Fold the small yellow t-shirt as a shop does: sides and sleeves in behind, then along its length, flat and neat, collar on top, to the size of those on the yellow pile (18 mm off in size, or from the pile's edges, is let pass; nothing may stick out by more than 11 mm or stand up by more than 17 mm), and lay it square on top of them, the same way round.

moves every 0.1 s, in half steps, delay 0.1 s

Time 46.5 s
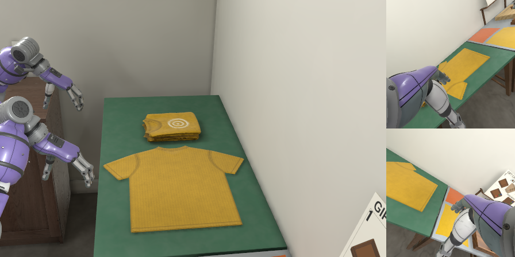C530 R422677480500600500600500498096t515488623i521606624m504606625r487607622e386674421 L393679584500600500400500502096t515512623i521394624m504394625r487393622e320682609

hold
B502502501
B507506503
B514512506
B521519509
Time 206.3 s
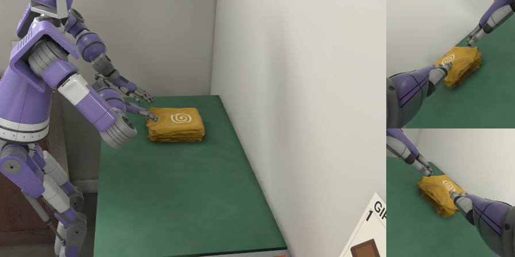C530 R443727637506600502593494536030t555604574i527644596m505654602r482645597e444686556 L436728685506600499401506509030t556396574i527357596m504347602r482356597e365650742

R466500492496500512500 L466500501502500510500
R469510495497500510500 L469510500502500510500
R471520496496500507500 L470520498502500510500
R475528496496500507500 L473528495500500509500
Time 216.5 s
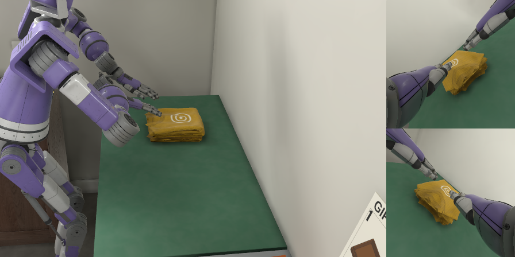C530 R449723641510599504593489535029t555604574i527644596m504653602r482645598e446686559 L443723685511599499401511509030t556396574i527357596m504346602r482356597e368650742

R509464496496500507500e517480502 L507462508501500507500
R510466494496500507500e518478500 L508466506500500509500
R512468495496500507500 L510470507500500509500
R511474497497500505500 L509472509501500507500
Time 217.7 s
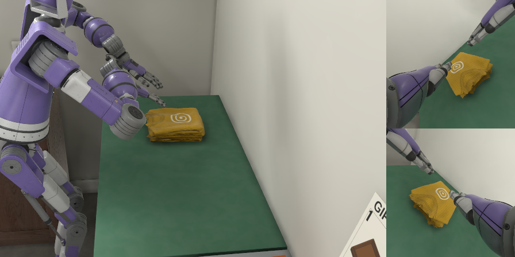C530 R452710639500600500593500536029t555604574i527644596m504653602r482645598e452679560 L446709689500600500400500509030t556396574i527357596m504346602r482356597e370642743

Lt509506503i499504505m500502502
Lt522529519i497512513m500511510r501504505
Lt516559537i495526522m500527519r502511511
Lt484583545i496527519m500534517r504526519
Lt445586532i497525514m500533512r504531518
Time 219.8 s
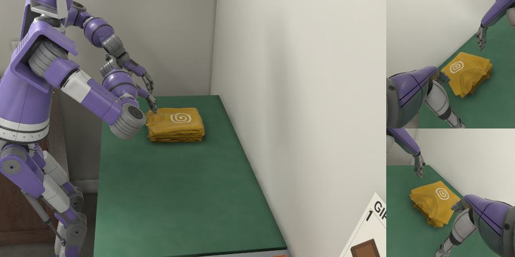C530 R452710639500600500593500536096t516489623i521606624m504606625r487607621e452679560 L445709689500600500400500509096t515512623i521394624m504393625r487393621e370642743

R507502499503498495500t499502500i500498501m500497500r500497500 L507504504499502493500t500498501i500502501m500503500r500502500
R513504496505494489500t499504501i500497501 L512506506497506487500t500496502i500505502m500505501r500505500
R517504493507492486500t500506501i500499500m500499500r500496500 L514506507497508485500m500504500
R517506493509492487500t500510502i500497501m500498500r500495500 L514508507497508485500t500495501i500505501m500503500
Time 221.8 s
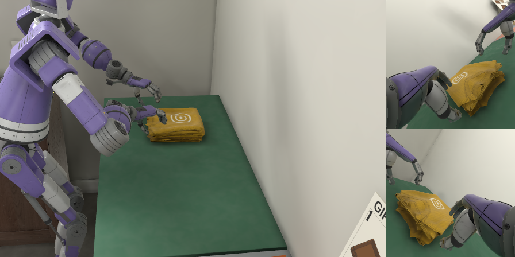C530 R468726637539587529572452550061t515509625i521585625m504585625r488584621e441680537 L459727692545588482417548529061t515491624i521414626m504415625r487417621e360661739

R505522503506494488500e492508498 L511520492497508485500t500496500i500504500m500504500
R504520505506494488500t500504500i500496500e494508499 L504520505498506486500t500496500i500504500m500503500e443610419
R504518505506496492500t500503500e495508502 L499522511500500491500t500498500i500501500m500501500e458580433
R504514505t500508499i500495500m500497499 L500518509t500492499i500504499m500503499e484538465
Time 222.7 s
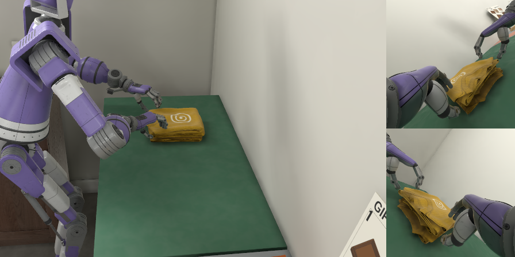C530 R470732638545582535565442550049t515515625i521579625m504579625r488580621e438683537 L461733692553582479424557531049t515485624i521420625m504421625r487420621e349685723

R502502501 L503500499
R509504505 L510500498
R518506509 L520502497
R523506512 L525502495
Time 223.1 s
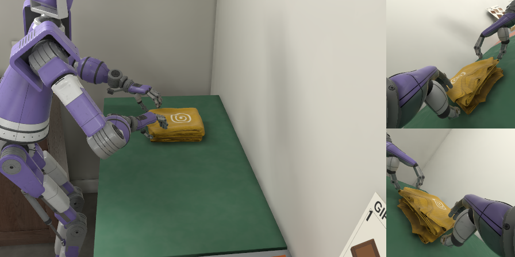C530 R470732639545582535565442550049t515515625i521579625m504579625r488580621e438683537 L462733692553582479424557531050t515485624i521420625m504421625r487420621e350685723

R523504512 L524500492
R520500510 L522500493
R516498508t500502500i500499500m500498500r500497500 L520498497t500498500i500502500m500502500r500503500
R509498505t500505499i500498500m500499500r500493500 L513498497t500496500m500501500r500506500
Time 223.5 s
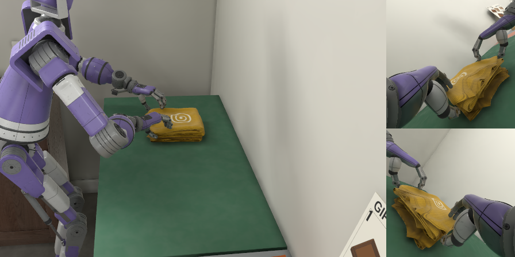C530 R475733641545582535565442550049t515515625i521579625m504579625r488580621e440683540 L467733691553582479424557531050t515485624i521420625m504421625r487420621e355685724

R502496501t500502500m500498500r500498500 L503496499t500498500i500502500m500502500r500502500
R496494498i500499500m499500500r500496500 L497496501t500498500r500505500
R495494497t500505500i500497500m500498500r500497500 L496494500t501493499i500504500m500502500
R495494497t500502500i500498500r500498500 L495496502t501487498i500507499m500503499
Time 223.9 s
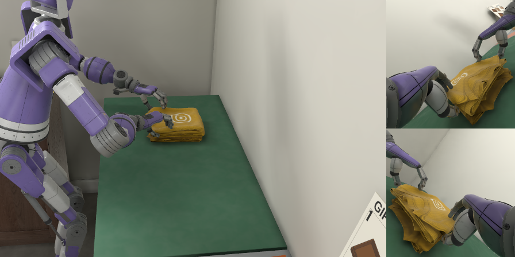C530 R476732641545582535565442550045t515517624i521577625m504578625r488576622e440683540 L469733690553582479424557531045t515483624i521422625m504423625r487424621e357685725

R496496498t500504500i500495500m500495500r500495500 L495496502t501486498i500509499m500504500r500502500
R496496498t499504500i500495500 L496496500t501489498i500507499m500505499r500503500
R495496497i500495500m500494500r500495500 L496496500t500493499i500506499m500505500r500504500
R495498497t500504500i500495500r500496500 L495498502t500494499i500505499m500505499r500505500
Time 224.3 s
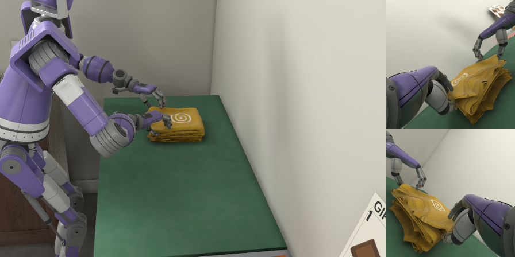C530 R475731641545582535565443550036t515522624i521572625m504573625r488570622e440683539 L467732691553582479424557531024t516469622i521431624m504427625r487428621e356683725

R495500497t500504500i500495500m500494500r500495500 L495500502t500499500i500502500m500503500r500505500
R495500497t500504500i500495500r500495500 L496500500t499505503i500500502m500502501
Rt500504500i500495500m500494500r500495500 L496500500t499505503i500502502m500505502r500504500
R496500498t500505500i501495500r500495500 L495500502t499502502i500502501m500509501r500504500
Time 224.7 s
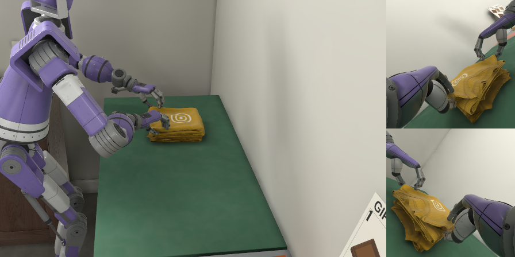C530 R474731641545582535565442550025t515526624i520566625m504567625r488565622e439683539 L466731691553582479424557531018t516466622i521435625m504432624r487434621e355683726

R495502497t500505500i501495500m500495500r500495500 L495500502t500497500i500506500m500505500r500504500
R495502497t500505500i500495500m500495500r500495500 L495502502t500495500i500506500m500506500r500505500
R495502497t500505500i500495500m500495500r500495500 L495502502i500506500m500505500r500504500
Rt500505500i500495500m500495500r500495500 Lt500496500i500506500m500505500r500505500
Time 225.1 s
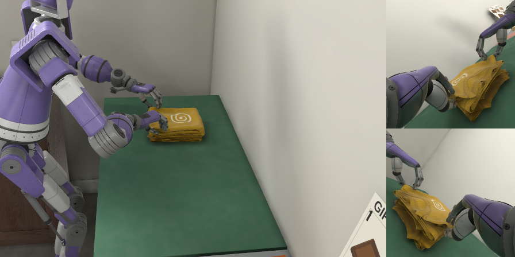C530 R473731640545582535565443550013t515532624i521560626m504561625r488558622e439683538 L465732691553582479424557531012t515466624i521440626m504439626r487439621e354683725

Rt500505500i500494500m500495500r500495500 Lt500496500i500507500m500506500r500505500
R501498503t500505500i500494500m500495500r500495500 L499500497t500495500i500507500m500506500r500505500
R500498504t500505500i500494499m500495500r500495500 Lt500495500i500508499m500506500r500505500
R497498505t500506499i500493498m500495500r500495500 L499498497t500494500i500508498m500506500r500505500
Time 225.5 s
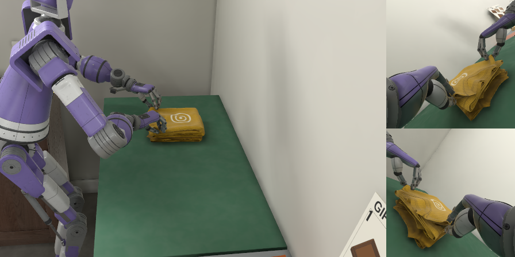C530 R473731640545582535565443550003t515537625i521555626m504556625r488553622e439683538 L465732691553582479424557531002t515463625i521445627m504446626r487445621e353684725

R497500505t500508499m500494500 L498498499t500492499m500505499r500505500
R496500507t500504499i499496499m500494499e507498508 L499500497t501492498m500501499r500505500
R497502505t500510497i499495498m500498498 L499502497t502486495i499510496m500502498r500503500
Rt501516495i498491497m500497498 L499502497t502481493i498513495m500503498
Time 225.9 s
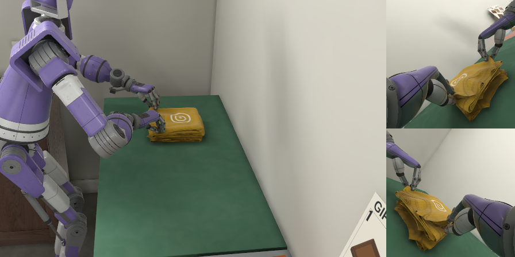C530 R472731641545582535565443550000t515537626i522553626m504550626r488547622e439683539 L465732691553582479424557531000t514462626i522447626m504452625r487452622e353683725

Rt502521493i499488496m501497498 L498502499
hold
hold
Ri497487495
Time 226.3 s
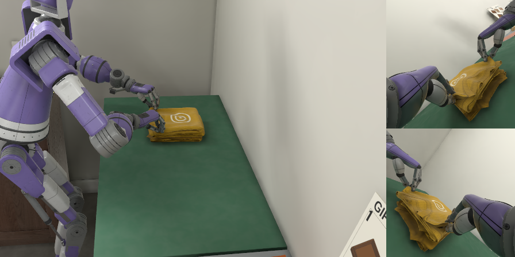C530 R472731641545582535565442550000t514540625i523553627m504548624r488547622e440683540 L464732690553582479424557531000t513460625i522447626m504453624r487453622e353683725

hold
R499502502 L500502500
R499504502m500498499 L500506500
R503504504t503515495i499490497m500501500r500502500 L503508499t503486495i498511496m500500499r500498500
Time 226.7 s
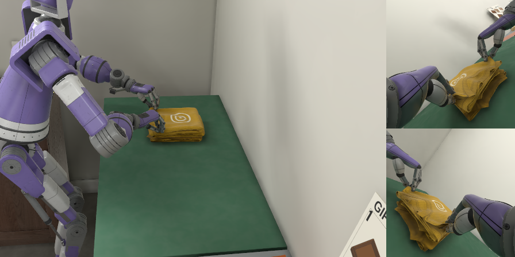C530 R472731641545582535565442550000t513540625i521553626m505547624r488547622e440683540 L464732690553582479424557531000t513460625i522447626m504453624r487453622e353683725

R506502505t503510497i500493498 L505504498t503491497i499507497m500499500
R506500505t502499499i500504500m499509501r500508500 L508500497t502502499i500498499m500492501r500492500
R504498505t502496500i500502499m499509502 L507500499t503504500i500496499m500491502
R504498505t502497499i500504498m499509501r500507500 L505500498t503504500m500491501r500492500
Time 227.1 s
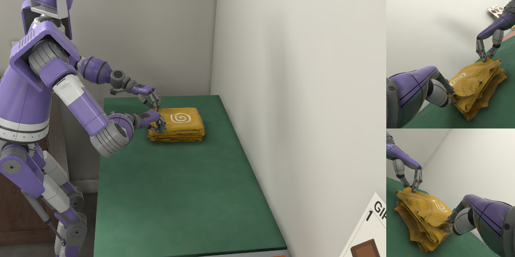C530 R473732643545582535565443550000t513540625i521554627m504550624r488550622e440684541 L465733690553582478424557531000t513460625i522446626m504451624r487450622e354684724

R505498503t503498499i500506498m500505501r500503500 L504498497t502503500i499496499r500497500
R505496503t502497499i500508497m500504500r500504500 L505496498t500505500i500495500m500495500r500494500
R504494505t500497500i500504500m500501500 Lt500503500m500497500r500496500
Rt499494501i500505501m500505500r500507500 L503498499t500505500i500495501m500495500r500493500
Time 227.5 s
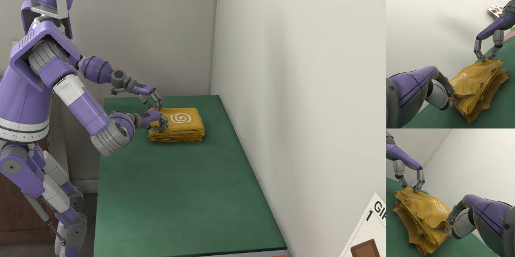C530 R474731643545582535565443550007t516536624i521558624m504559625r488557622e440684541 L467732690553582479424557531008t515465624i521441625m504441625r487442621e355684725

R497494501t499497501m500503500r500504500 L500496500t500502500i500497500m500498500r500497500
R493494501t500493500i500507500m500508500r500508500 L496494500t500505500i500495500m500495500r500495500
R491494500t500496500i500504500m500504500r500504500 L490494502t500503500i500497500m500497500r500498500
R486496497t500495500i500504500m500505500r500505500 L485494503t500505500i500496500m500495500r500495500
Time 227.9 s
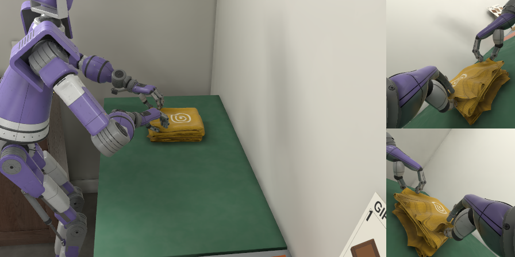C530 R473730644545582535565442550016t515531625i521563625m504563625r488563622e441684542 L467732690553582479424557531016t515469624i521437625m504438625r487437621e356683726

R480496494t500492500i500507500m500508500r500508500 L480492503t500509500i500492500m500491500r500491500
R477492493t500489500i500510500m500511500r500511500 L478490504t500512500i500489500m500488500r500489500
R476490490 L476486503m500491500r500491500
R475486487 L474482502
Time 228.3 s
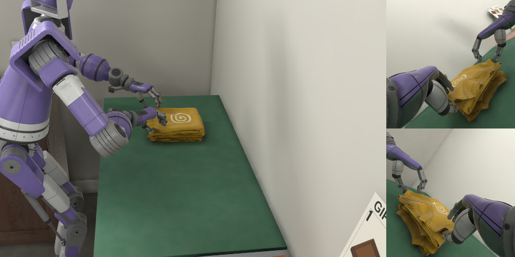C530 R469729643545582535565443550037t515521625i521573625m504573625r488574622e439684540 L463730690553582479424557531036t515479625i521427625m504427625r487427622e352681727

R477484488 L475480501
R484488492i500501500 L484484501
Re504494497 L493492501
hold
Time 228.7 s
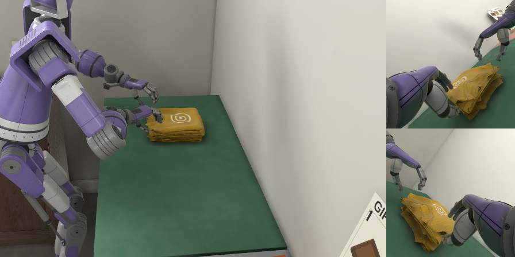C530 R465726640545582535565442550046t515517625i521577625m504578625r488578622e438684538 L458726691553582479424557531046t515484624i521423625m504422626r487422622e348676730

hold
R500494500496502503500t500499500i500501500r500501500 L508490484499502502500
R498488499495504506500m500501500 L503486490501498507500
R500482500495506511500t500494500i500506500m500505500r500506500 L497482505503492513500t500506500i500494500m500495500r500494500
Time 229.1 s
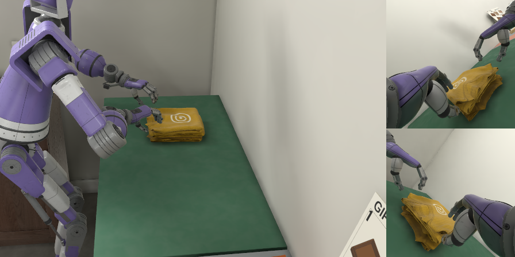C530 R465726640545582534566443550046t515516625i521577625m504578625r487578622e439683538 L458725689553582478424557531046t515484624i521423625m504422626r487422622e350674731

R498482499494508512500t500499500i500501500m500501500r500501500 L491484513503490515500t500501500i500499500m500500499r501500500
R496478500494508512500t500495500i500505500m500505500r500505500 L492480507504490513500t500505500i500495500m500496500r500496500
R496474498493506510500t500499500i500500501m500501500r500500499 L494478504504492513500t500501500i500499500m500499500r500499500
R498472499493506510500t500494500i500506500m500506500r500506500 L496474503504494513500t500506500i500494500m500493500r500494500
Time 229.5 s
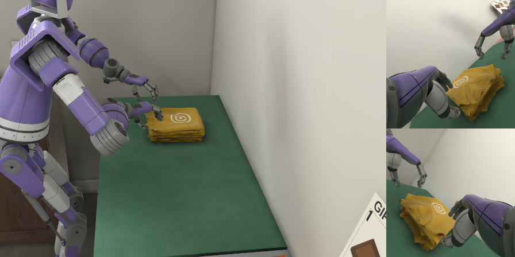C530 R464722640540587529572451549053t515513625i521581625m504581625r487582622e441682540 L457722691547587483418550527051t515487624i521420626m504420625r488420622e359657740

R498472499494506512500t500499500i500501500m500501500r500501500 L496472503503494513500t500501500i500499500m500499500r500499500
R498472499494506512500t500494500i500505500m500505500r500506500 L496472503502492514500t500505500i500495500m500495500r500495500
R497470496492508512500t500499500i500501500m500501500r500501500 L497470501502492514500t500501500i500499500m500499500r500499500
R500468496493508510500t500494500i500506500m500506500r500506500e522486518 L499468502504492513500t500506500i500494500m500493500r500493500
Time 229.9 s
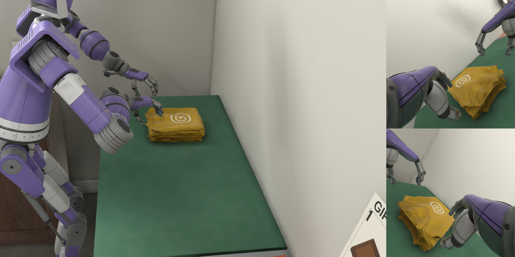C530 R463716639533591523578459548061t515509625i521585626m504585626r487586622e443680542 L456716692539591488412541524060t515491625i521416626m504416625r488415622e361649742

R502468496493506510500t500497500i500501500m500502500r500501500 L501470503504492513500t500503500i500499500m500499500r500499500
R502468496495506511500t500493500i500506500m500507500r500506500 L501468503503494513500t500506500i500494500m500494500r500494500
R502470496494508512500t500496500i500503500m501502500r500502500 L503468504503494513500i500497500m500498500r500499500
R505470496492508512500t500494500i500507500m501506500r500507500 L503470504503492513500t500506500i500493500m500493500r500493500
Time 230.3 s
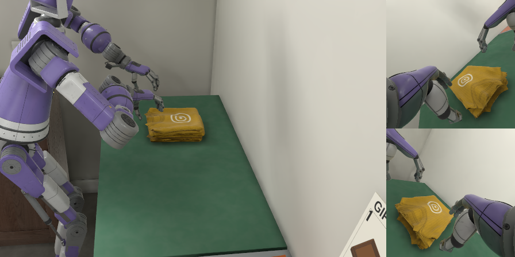C530 R463710638527595517583468545071t515503625i521589626m503590626r487590622e448678545 L456710692531595492407532520069t515496625i521411626m504411625r488411622e362645743

R505470496492508512500m500502500r500503500 L503470504503492513500t500505500m500498500r500498500
R505472496495506511500t500494500i500507500m500507500r500507500 L504472505503492513500t500506500i500494500m500493500r500493500
R505474496495506511500t500495500i500503500m500503500r500503500 L504474505503492513500t500505500m500497500r500497500
R507476495493508510500t501494499i500505499m500508499r500507500 L504476505503494513500t500506500i500494500m500493500r500492500
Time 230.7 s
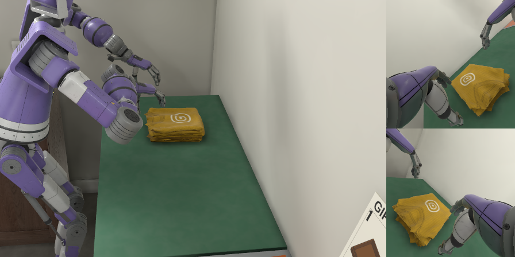C530 R464704637520597511588477542085t515497625i521598626m504595626r487597622e451675549 L456704694522597495404523515083t515503625i521404626m504405625r487405622e364642744

R506480496492508512500t501494498i500507498m500509499r500507500 L504478505503494513500t500508499i500493499m500491500r500492500e517482502
R504482497r500507500 L504482505503494508500i500494499r500493500
R505484496m500504500 L503484504503498504500r500495500
R502490496 L499490502
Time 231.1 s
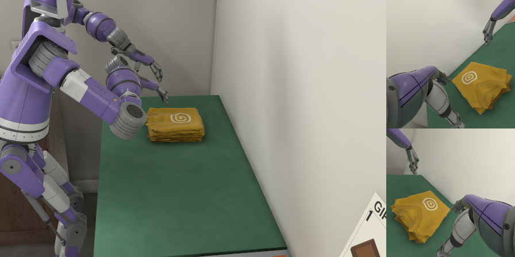C530 R465699636513599506591486539096t515489623i521605624m504606625r487605622e453673552 L457699695514599498402515511096t515511623i521395625m504395626r487395622e367639744

Rt500499500 L499494502500500500500
R500498500
hold
hold
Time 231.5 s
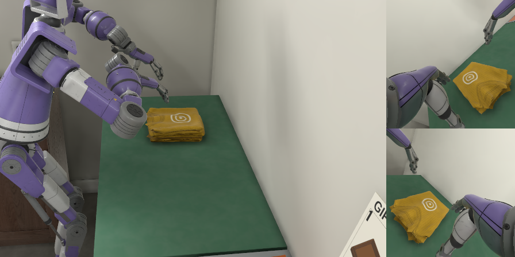C530 R465698636513599506591485539096t515488623i521606624m504607625r487607622e454673552 L456698695514599498402514511096t515512623i521395624m504394625r487393622e367638744

hold
hold
hold
hold
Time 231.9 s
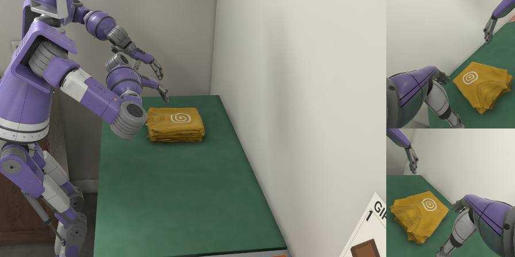C530 R465698636513599506591485539096t515488623i521606624m504607625r487607622e454673552 L456698695514599498402514511096t515512623i521395624m504394625r487393622e367638744

hold
hold
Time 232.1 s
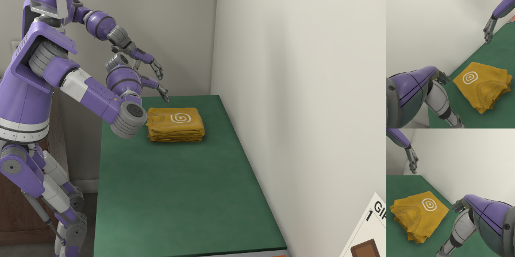C530 R465698636513599506591485539096t515488623i521606624m504607625r487607622e454673552 L456698695514599498402514511096t515512623i521395624m504394625r487393622e367639744

hold
hold
hold
hold
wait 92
done
